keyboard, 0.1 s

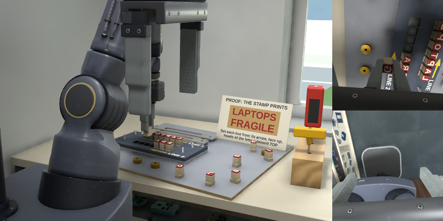R 2 89 449, 0 100 0, -43 0 -90, 110. L -50 327 1152, 0 100 -1, 51 1 86, 16. Base. Camera 427, 0 24 97, 100 -1 0

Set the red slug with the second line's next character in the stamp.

L> d3 w9 e1 x9
